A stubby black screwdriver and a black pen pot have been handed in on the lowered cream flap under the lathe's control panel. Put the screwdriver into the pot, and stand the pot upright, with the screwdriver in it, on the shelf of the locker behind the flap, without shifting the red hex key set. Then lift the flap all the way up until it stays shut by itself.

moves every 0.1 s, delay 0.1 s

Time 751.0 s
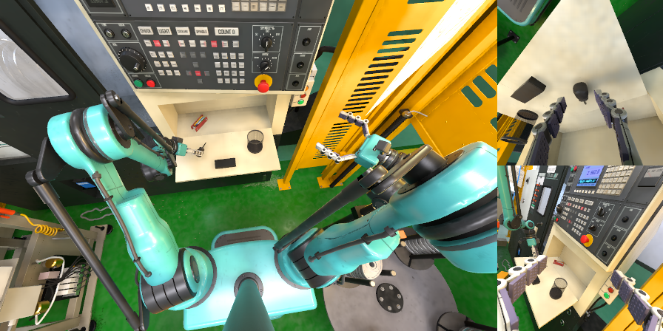C563 R563623343424507564561478576116e556548262 L435708373531587539407518534055e433573300

L506518509
L504511505
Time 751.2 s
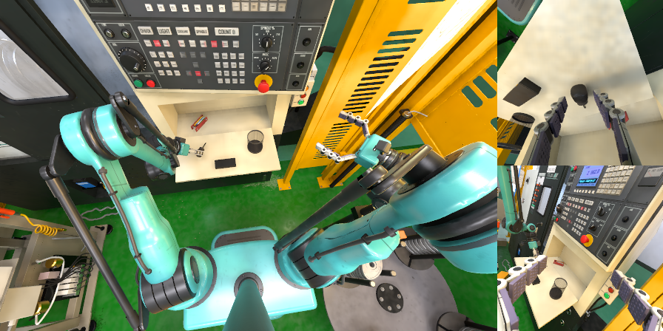C564 R563623343424507564561478576116e556548262 L436712375531587538407518533054e433577303

hold
hold
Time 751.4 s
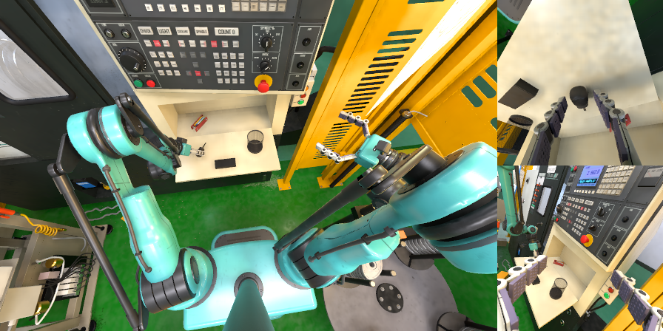C563 R563623343424507564561478576116e556548262 L436714376531587538407518533054e433579306

L500498499501499500460
L500498499501499500460
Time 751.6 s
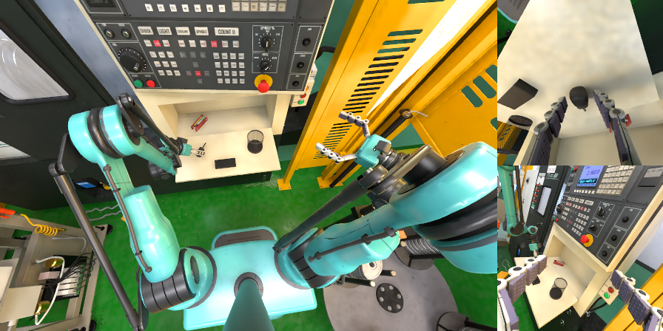C563 R563623343424507564561478576116e556548262 L437714376531587538407518533054e433580306

L500498499500500500460
L500498499500500500464
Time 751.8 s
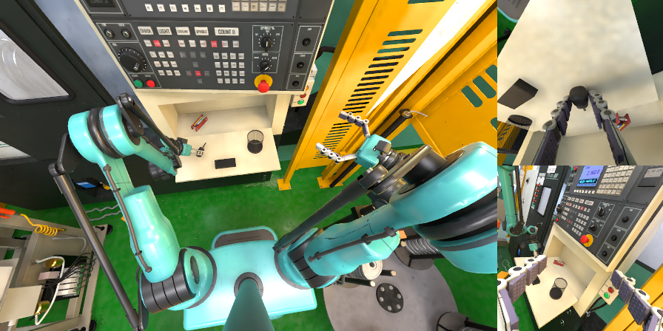C563 R563623343424507564561478576116e556548262 L437714377530587539407517533036e433580306

hold
L500494499
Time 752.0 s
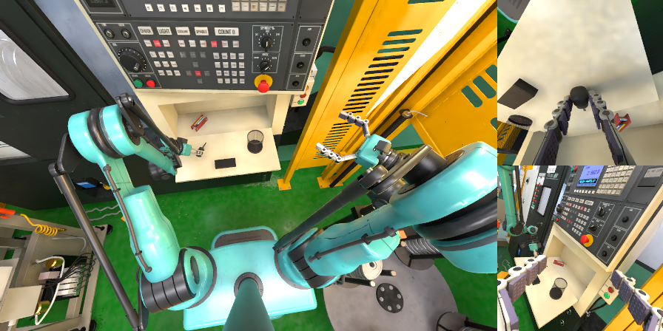C563 R563623343424507564561478576116e556548262 L437714377530587539407518533033e433580306

L500489498
L500483496
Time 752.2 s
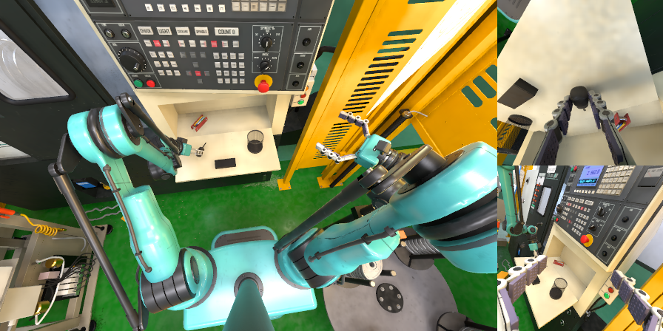C563 R563623343424507564561478576116e556548262 L437714376530587539407517533033e433579306

L500481494
L500485494
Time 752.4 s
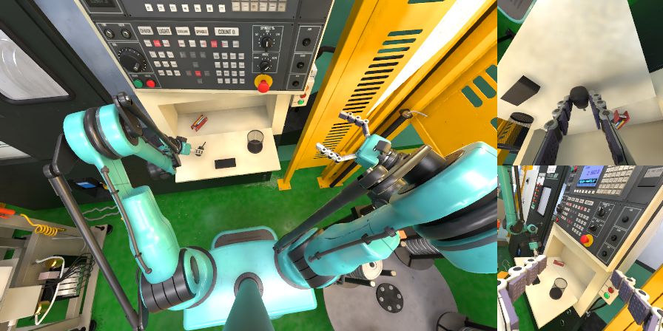C563 R563623343424507564561478576116e556548262 L437711376530587539407517533033e434577304

hold
hold
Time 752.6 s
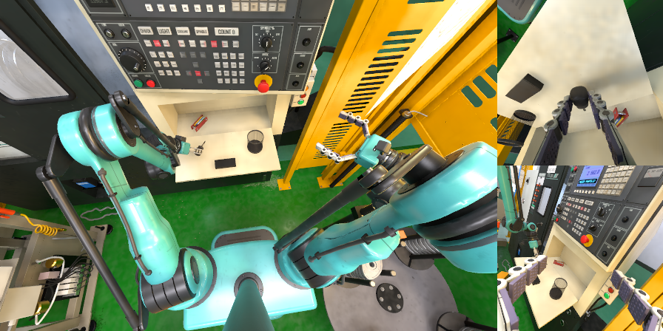C563 R562623343424507564561478576116e556548262 L437708375530587539407517533033e434575302

hold
hold
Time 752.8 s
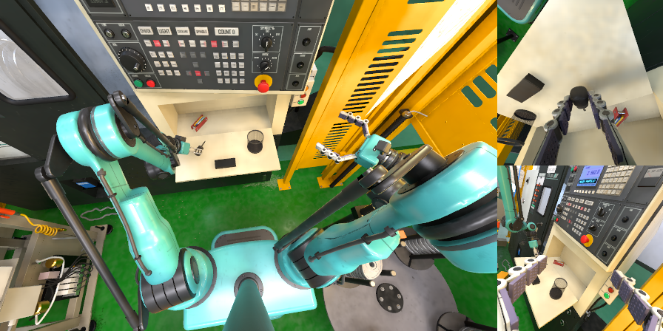C563 R563623343424507564561478576116e556548262 L437708375530587539407517533033e434575302

L500498499
L503496498500502502500
L507492498500505504500
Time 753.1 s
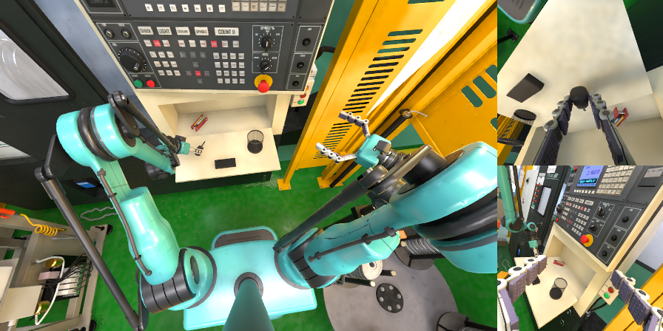C563 R563623343424507564561478576116e556548262 L437708375530587539407518533033e434575302

L513488496500509507500
L518483495500513510500
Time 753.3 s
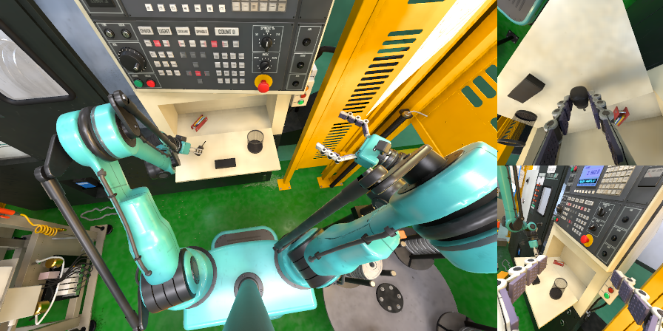C563 R563623343424507564561478576116e556548262 L438708375529588538408516535033e435574301

L522479493500516512500
L524477493500517514500
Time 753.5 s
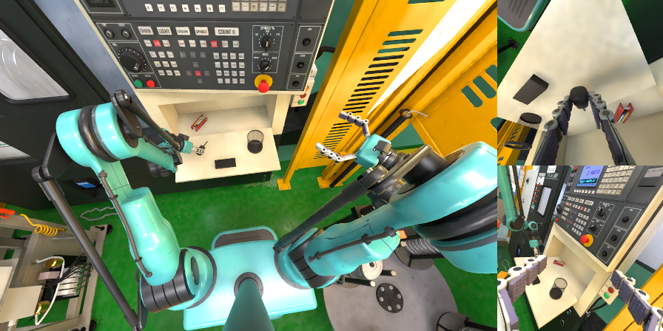C563 R563623343424507564561478576116e556548262 L439706374528589537409513539033e438571299

L525477493500518514500
L525477494499518514500
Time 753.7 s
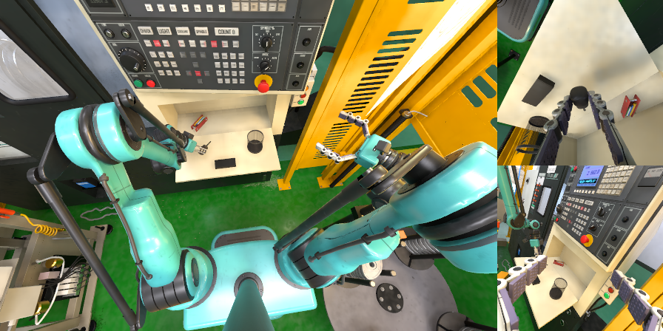C563 R562623343424507564561478576116e556548262 L444702373524591533414504550033e442567296

L525478495499518514500
L525479495499518514500
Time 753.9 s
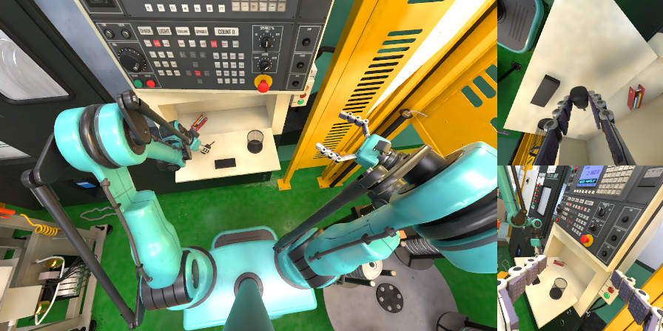C563 R562623343424507564561478576116e556548262 L449698372519593530419497559033e447564293

L525479496500518514500
L525480497500518514500
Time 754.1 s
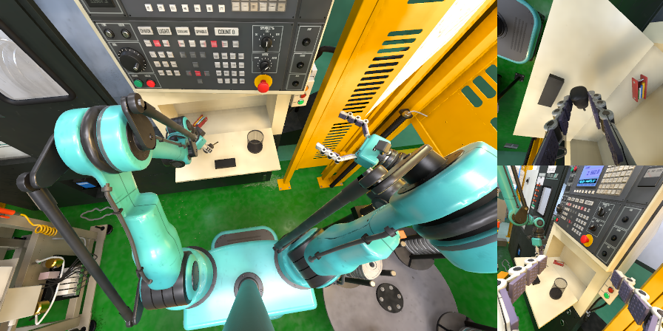C563 R562623343424507564561478576116e556548262 L453694372514595528427491567033e451562290

L525480498500519514500
L525482499500519514500
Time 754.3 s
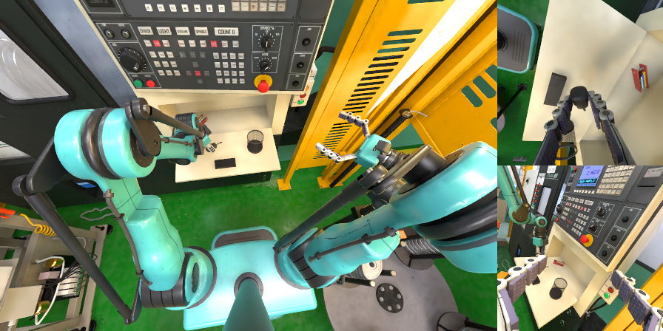C563 R562623343424507564561478576116e556548262 L456692371510596526433487573033e454559287

L524482499500518514500
L524483500499518514500
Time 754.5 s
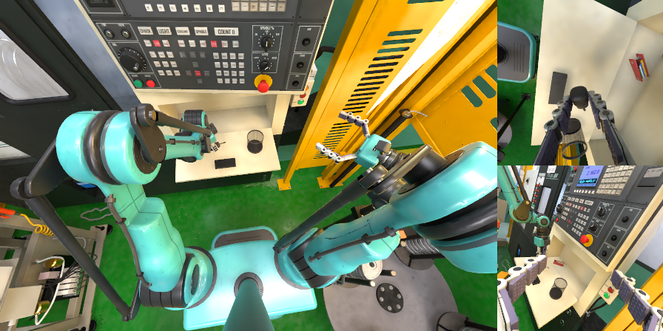C563 R562623343424507564561478576116e556548262 L462688371503597525446480582033e457558284

L524484501499518514500
L524485503499518514500
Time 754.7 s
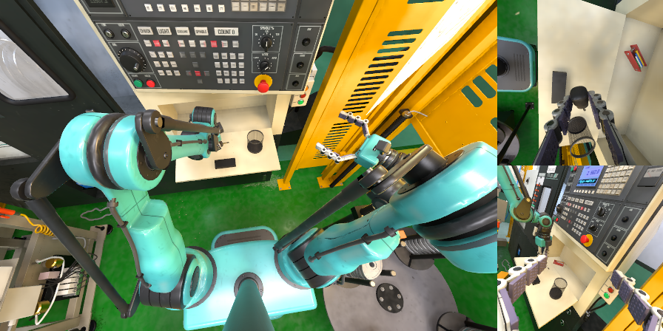C563 R562623343424507564561478576116e556548262 L466685371497597525457477587033e460557282

L523485504500518514500
L523486504500518514500
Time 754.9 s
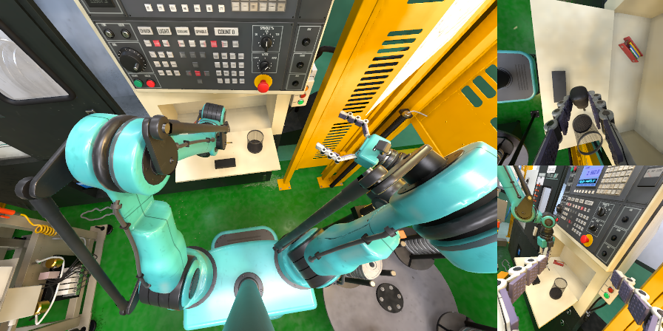C563 R562623343424507564561478576116e556548262 L469684372493597524466475591033e462557281

L523487504500519514500
L523487506499519514500
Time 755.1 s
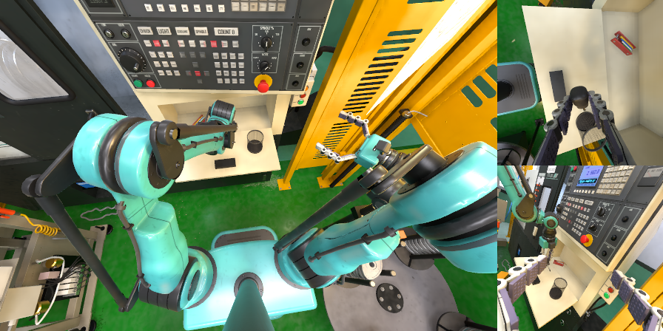C563 R562623343424507564561478576116e556548262 L474681373486596525481472594033e465557280

L523488507499518514500
L523489508499518514500
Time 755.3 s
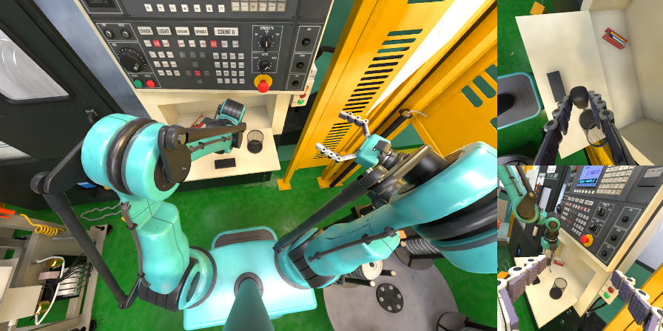C563 R562623343424507564561478576116e555548262 L478679374481594527494472596033e467557280

L523490509500518514500
L523490510500518514500
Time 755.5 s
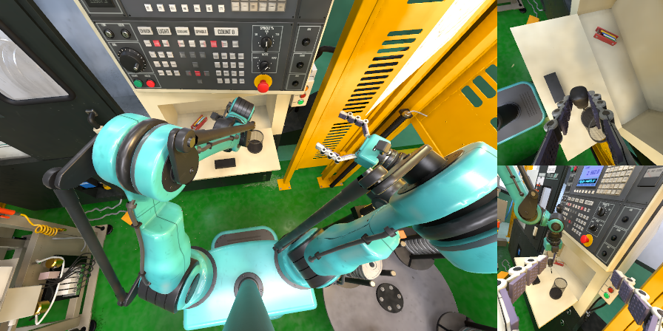C563 R562623343424507564561478576116e555548262 L482677375476593528507473596033e470558281

L523491511500518514500
L523492511499518514500
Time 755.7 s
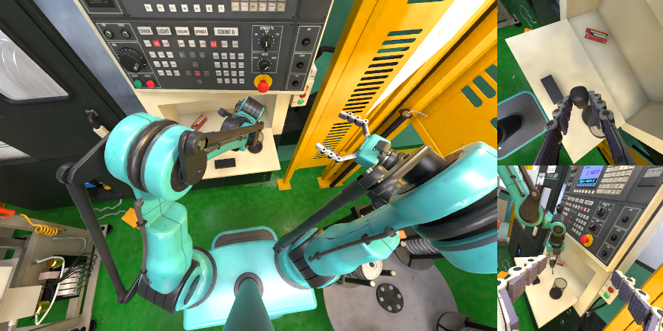C563 R562623343424507564561478576116e555548262 L485676377472591530517473595033e472559282

L522493512499519514500
L522493513499519514500
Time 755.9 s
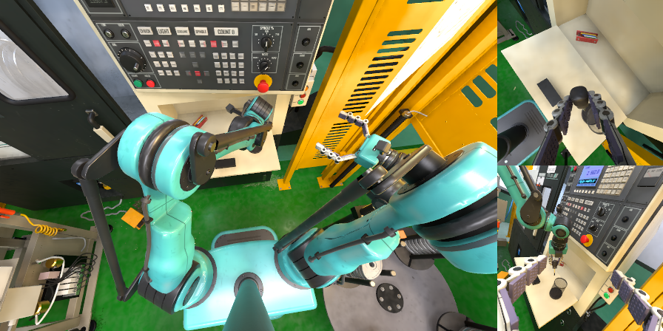C563 R562623343424507564561478576116e555548262 L490675379467588534532477592033e475560283

L522494514500518514500
L523495515500518514500
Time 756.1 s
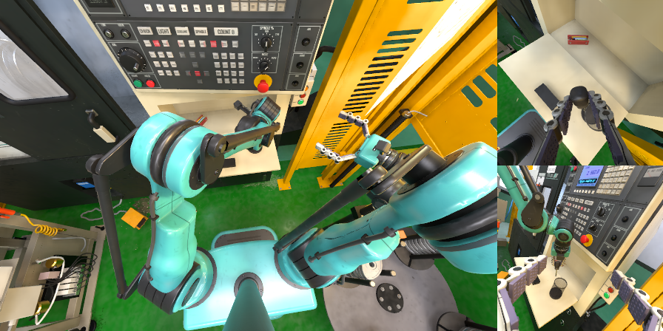C563 R562623343424507564561478576116e555548262 L494674382464586537544481588033e478561284

L522495515500518514500
L521495515499518514500
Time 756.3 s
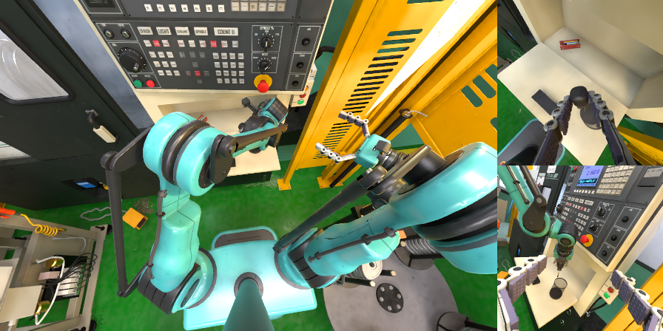C563 R562623343424507564561478576116e555548262 L498673384461582541555485582033e481563285

L519496514500516512500
L517496512500514511500
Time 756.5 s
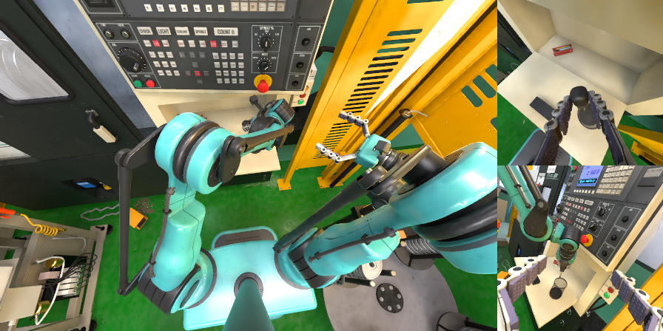C563 R562623343424507564561478576116e555548262 L502672387459579545564491576033e483565287

L513497509500511508500
L509497506500508506500
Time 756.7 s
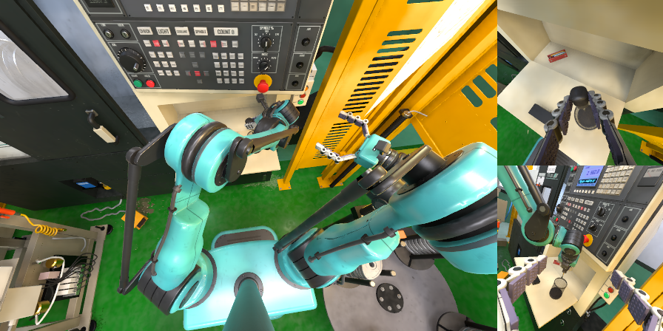C563 R562623343424507564561478576116e555548262 L505672389458577547570494572033e486567288

L505498504500505504500
L502498501500503502500
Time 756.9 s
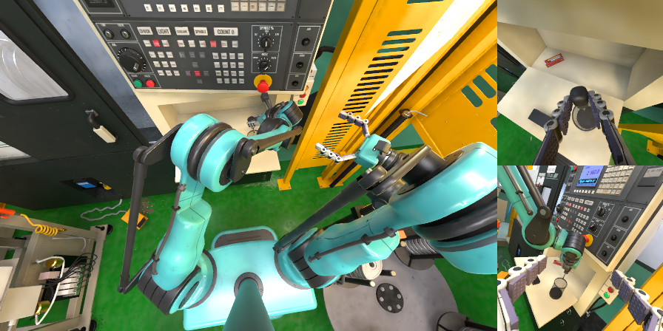C563 R562623343424507564561478576116e555548262 L507672391457575550575499566033e487568288

hold
hold
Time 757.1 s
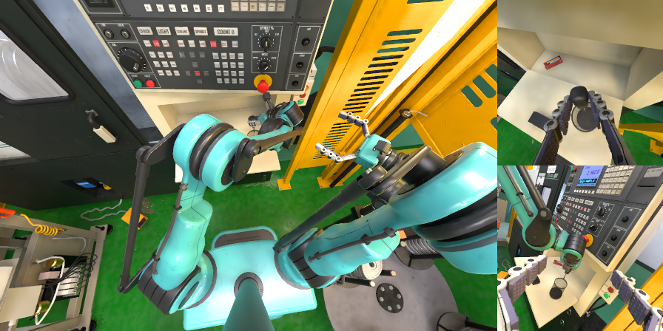C563 R562623343424507564561478576116e555548262 L508672392456574551577500564033e487568289

hold
L499498499
hold
L498498499
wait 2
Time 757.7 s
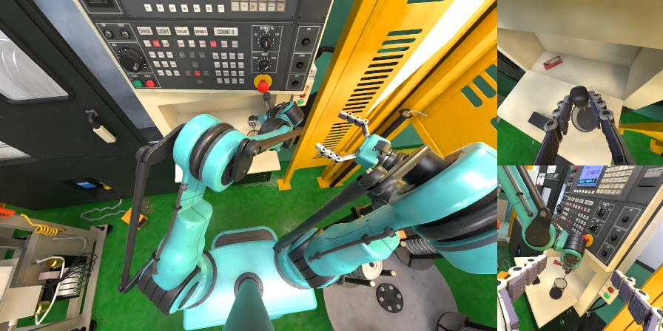C563 R562623343424507564561478576116e555548262 L508672392457574551577500564033e487568289

hold
L500508497
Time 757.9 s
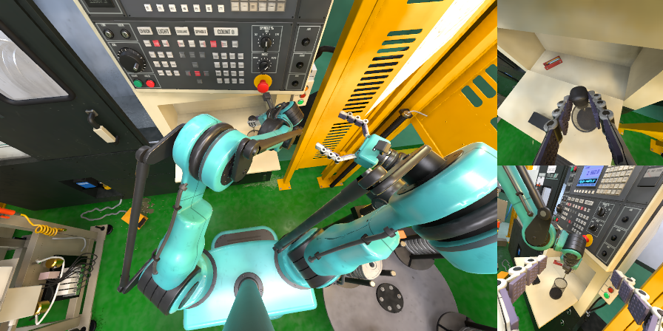C563 R562623343424507564561478576116e555548262 L508672392457574551577500564033e487568289

L501518495
L503529493
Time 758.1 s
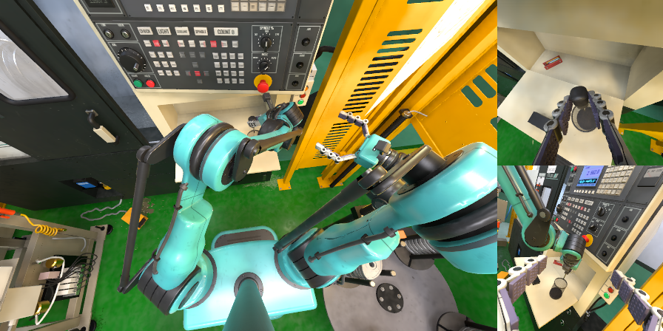C563 R562623343424507564561478576116e555548262 L508673392457574551577500564033e488568289

L504533492
L504534492
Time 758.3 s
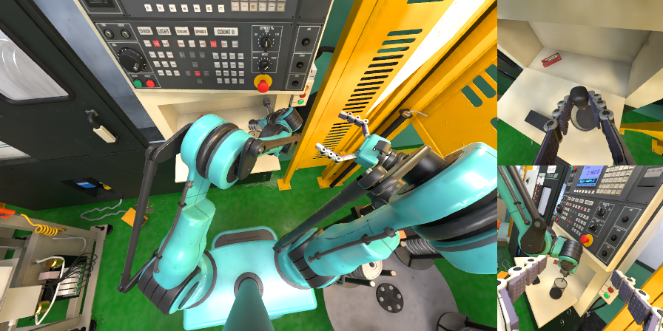C563 R562623343424507564561478576116e555548262 L509679391457574552577500564033e489570291

L503531493
L502526495
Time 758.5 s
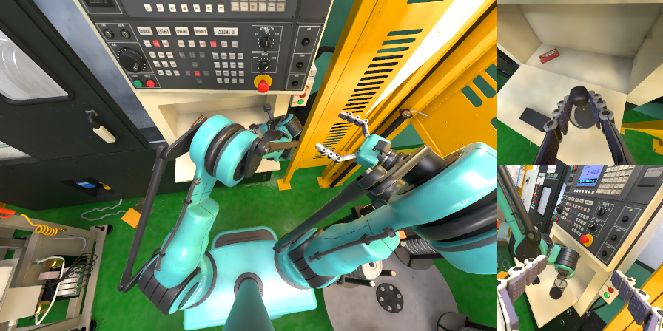C563 R562623343424507564561478576116e555548262 L509685389457574552577500564033e492574293

L501522496
L501518496
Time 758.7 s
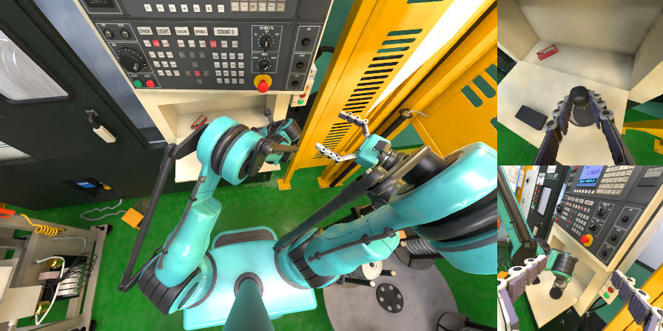C563 R562623343424507564561478576116e555548262 L510690389457574552577500564033e493576295

L501515497500500499514
L500510497500500499509
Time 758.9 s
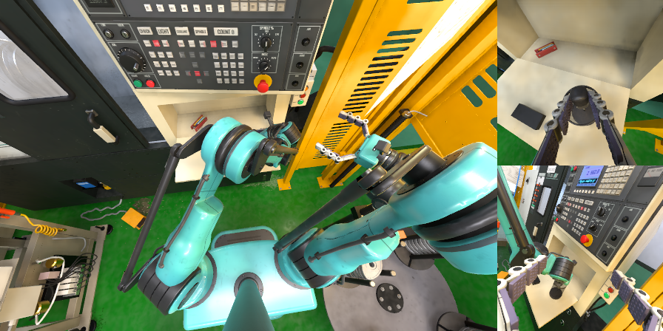C563 R562623343424507564561478576116e555548262 L510693388457574552577500564033e495578296

L500504498
hold
